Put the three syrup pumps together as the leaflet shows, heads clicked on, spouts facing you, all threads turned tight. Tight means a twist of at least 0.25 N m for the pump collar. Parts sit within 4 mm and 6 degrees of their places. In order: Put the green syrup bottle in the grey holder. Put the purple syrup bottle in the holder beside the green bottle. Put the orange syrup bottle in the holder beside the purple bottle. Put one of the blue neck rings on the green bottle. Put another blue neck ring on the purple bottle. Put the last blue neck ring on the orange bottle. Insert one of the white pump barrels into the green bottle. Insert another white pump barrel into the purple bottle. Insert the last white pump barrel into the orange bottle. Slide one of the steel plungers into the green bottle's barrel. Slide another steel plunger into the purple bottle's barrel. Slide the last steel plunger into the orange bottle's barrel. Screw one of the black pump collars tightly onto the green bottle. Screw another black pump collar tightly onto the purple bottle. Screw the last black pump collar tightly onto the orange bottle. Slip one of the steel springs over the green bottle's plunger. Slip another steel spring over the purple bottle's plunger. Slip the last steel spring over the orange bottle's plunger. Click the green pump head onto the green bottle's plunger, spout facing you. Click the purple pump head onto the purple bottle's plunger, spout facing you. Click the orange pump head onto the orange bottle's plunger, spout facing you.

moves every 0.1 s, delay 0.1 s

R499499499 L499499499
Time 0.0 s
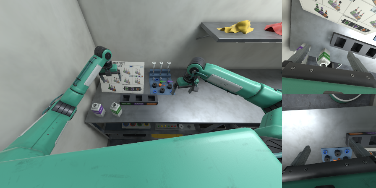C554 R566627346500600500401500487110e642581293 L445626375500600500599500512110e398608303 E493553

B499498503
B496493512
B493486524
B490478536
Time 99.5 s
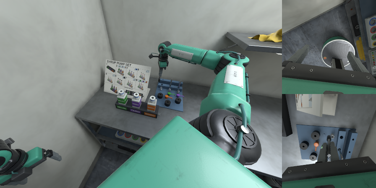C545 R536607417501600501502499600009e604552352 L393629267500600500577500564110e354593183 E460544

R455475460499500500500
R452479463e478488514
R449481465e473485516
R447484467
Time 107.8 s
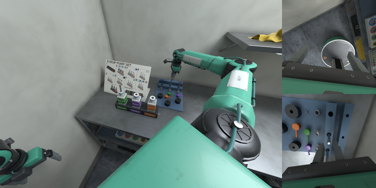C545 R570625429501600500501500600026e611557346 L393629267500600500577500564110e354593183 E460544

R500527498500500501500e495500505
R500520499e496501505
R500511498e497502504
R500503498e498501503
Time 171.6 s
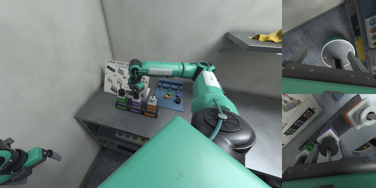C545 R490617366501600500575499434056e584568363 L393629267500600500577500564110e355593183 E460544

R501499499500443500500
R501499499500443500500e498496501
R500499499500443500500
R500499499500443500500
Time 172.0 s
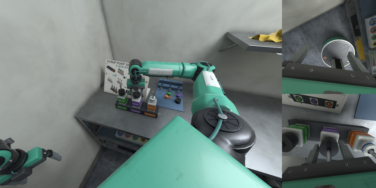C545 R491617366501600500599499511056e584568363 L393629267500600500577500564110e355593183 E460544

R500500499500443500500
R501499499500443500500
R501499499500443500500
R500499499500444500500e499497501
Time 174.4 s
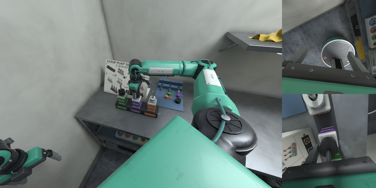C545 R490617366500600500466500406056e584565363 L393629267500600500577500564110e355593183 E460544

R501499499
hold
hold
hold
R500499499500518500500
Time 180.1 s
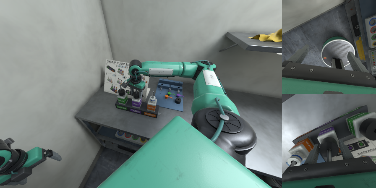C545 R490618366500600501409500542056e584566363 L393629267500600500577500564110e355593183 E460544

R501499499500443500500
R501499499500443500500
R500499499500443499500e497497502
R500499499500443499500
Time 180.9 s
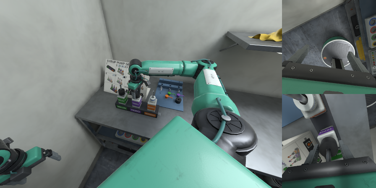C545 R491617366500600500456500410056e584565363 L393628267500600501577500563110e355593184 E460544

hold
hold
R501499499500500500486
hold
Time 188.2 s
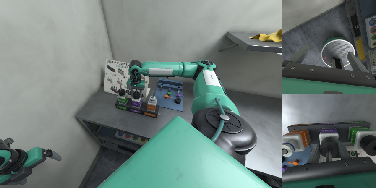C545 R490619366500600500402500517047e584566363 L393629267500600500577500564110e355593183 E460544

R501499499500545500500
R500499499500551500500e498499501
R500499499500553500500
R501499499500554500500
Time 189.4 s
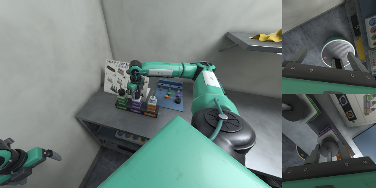C545 R491619366501600500575499567047e584568363 L393629266500600500577500564110e355593183 E460544

R501499498500525500500
R500499499500521500500
R500499499500522500500
R500499499500524500500e499498501
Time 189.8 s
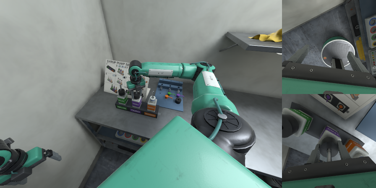C545 R491619366501600500593499536047e584569363 L393629267500600500577500564110e355593183 E460544

R500499499500525501500
R500499499500525501500
R500499498500522500500
R500499498500517500500
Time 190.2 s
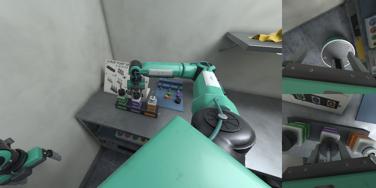C545 R490619366500600500600500502048e584568363 L393629267500600500577500564110e355593183 E460544

R500499499500510500500
hold
hold
R500499500500502500515
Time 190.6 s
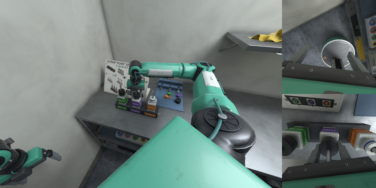C545 R490619366500600500600500492047e584569363 L393629267500600500577500564110e355593183 E460544

hold
hold
hold
R501497499
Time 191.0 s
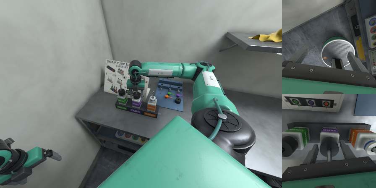C545 R490619366501600500600499491062e584569363 L393629267500600500577500564110e355593183 E460544

R501488499
R501477499
R500469498
R500466498
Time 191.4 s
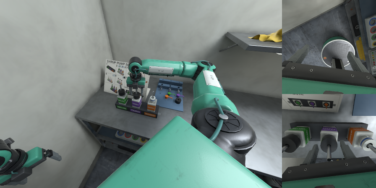C545 R491613366500600500600500491062e584567363 L393629267500600500577500563110e355593183 E460544

R500465499
R502465499
R508468501500497500500
R517476502500494500500
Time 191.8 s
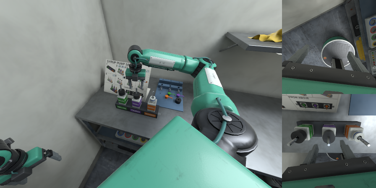C545 R491598366500600500600500491062e582563364 L393629267500600500577500564110e355593183 E460544

R533491505500490500500
R547506508500486500500
R555519510500483500500
R557526510500481500500
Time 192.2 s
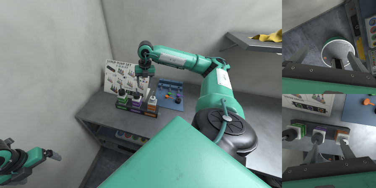C545 R506597370500600500600500508062e594561359 L393629266500600500577500563110e355593183 E460544

R557531510500480500500
R555531510501479500500
R554533510501477500500
R554534510500475499500
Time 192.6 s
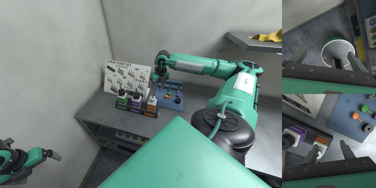C545 R530610374500600500593500537062e615558342 L393629267500600500577500564110e354593183 E460544

R552535510500472499500e525490470
R551537510500469500500
R551537510501466500500
R552536509501465500500
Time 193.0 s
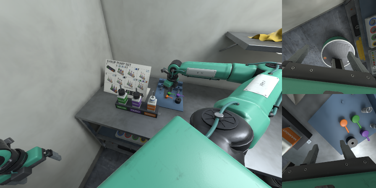C545 R552626379500600500569500572062e627552328 L393628267500600500577500564110e354593184 E460544

R552535509500464500500
R549532509500466499500
R538525507501473499500
R526517504501481500500e503501495
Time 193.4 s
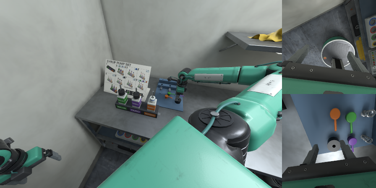C545 R573641384501600500526500597062e631548321 L393628267500600500577500564110e354593184 E460544

R513507501500490500500e502501497
Re501501499
hold
hold
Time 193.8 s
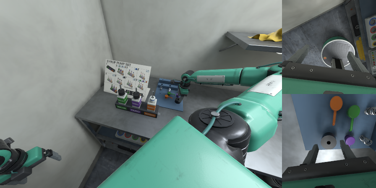C545 R578644384501600500514500599062e632548319 L393629267500600500577500564110e354593184 E460544

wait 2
R499499499
hold
R499499499
hold
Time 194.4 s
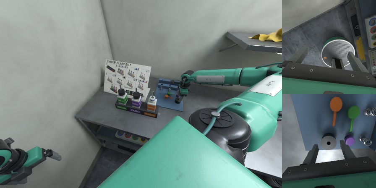C545 R578644385501600500514500599062e631548319 L393629267500600500577500564110e354593184 E460544

hold
hold
R500510498
R500520498
R500520498
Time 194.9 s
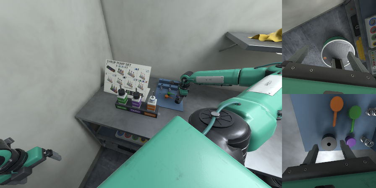C545 R578647384501600500514500599062e631548320 L393629267500600500577500563110e354593184 E460544

R500512499
R500505499
hold
hold
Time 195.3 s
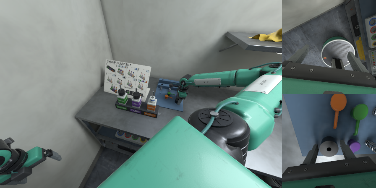C545 R578652384501600500514500599062e630549323 L393629267500600500577500564110e354593184 E460544

R500498498501500500476
hold
R500499499
hold
hold
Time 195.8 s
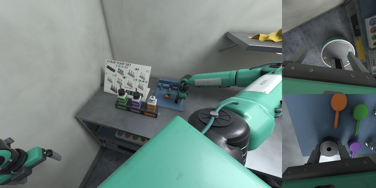C545 R578652384501600500514499599046e630549323 L393629267500600500577500564110e354593184 E460544

hold
R498488498500498500500
R494476497500495500500
R484463493500485500500
R471456488500475500500
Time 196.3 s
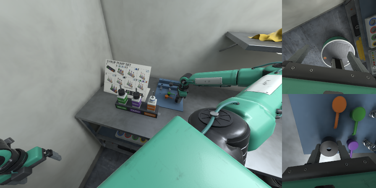C545 R577648384501600500510500599046e631548321 L393629267500600500577500564110e354593183 E460544

R462453485500467500500
R459454484500463500500e498508505
R457454485500461500500
R457454485500461500500
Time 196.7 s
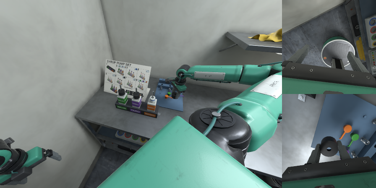C545 R563629379500600501466499594046e631549320 L393629267500600500577500564110e354593184 E460544

R456455486499462500500
R456454487499462500500
R456454486500461500500
R456455484500461500500
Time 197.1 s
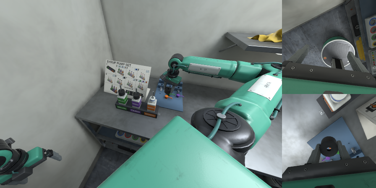C545 R544610373500600501421500561046e626553328 L393629267500600500577500564110e354593184 E460544

R457457482500462500500
R459460481500462500500
R465471482500467499500
R472484485500474499500
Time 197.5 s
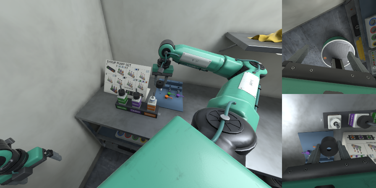C545 R526592367500600501400500508046e615557343 L393629267500600500577500564110e355593183 E460544

R483498490499484500500
R492508495499492501500
R498509498
hold
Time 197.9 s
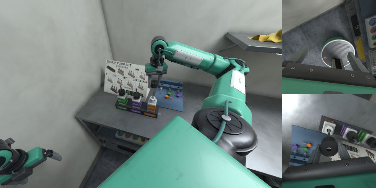C545 R518590362500600500402500481046e608558349 L393629267500600500577500563110e355593183 E460544

hold
hold
R500502497500493500500
R501505495500486500500
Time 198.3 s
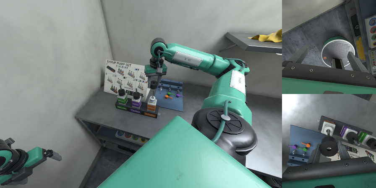C545 R517591362500600500402500481046e608559349 L393629267500600500577500564110e355593183 E460544

R501507494501481500500
R501507493500479500500
R501508493500478500500
R500508494500479500500
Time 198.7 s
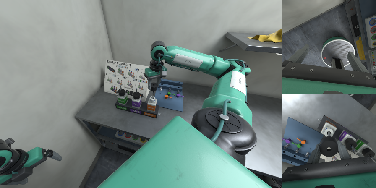C545 R518594361500600500410500457046e608559349 L393629267500600500577500564110e355593183 E460544

R500510495500479500500
R500511496500480500500
R501511498500482500500
R501510498500483500500
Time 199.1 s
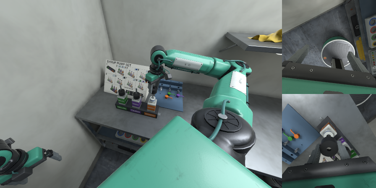C545 R518598359500600500427499431046e609559348 L393629267500600500577500564110e355593183 E460544

R500510498500485500500
R500509499500488500500
R500509499500494500500
R501510499
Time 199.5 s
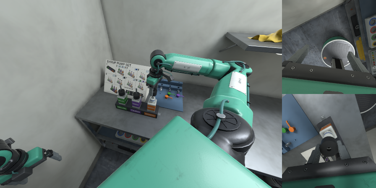C545 R518603359500600499444499417046e610560347 L393629267500600500577500564110e355593183 E460544

R501511499
R501511499
R501506499
hold
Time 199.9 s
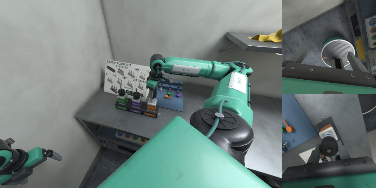C545 R518608359500600499445499416046e610561347 L393629267500600500577500564110e355593183 E460544

R500499498
hold
R500500499
R500504499
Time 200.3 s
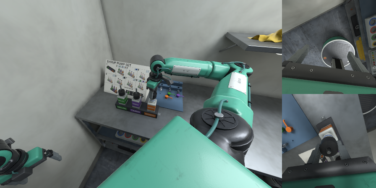C545 R518609359500600499445499416046e611561347 L393629267500600500577500564110e355593183 E460544

R501508499
R501509498
R501508499
R500508499
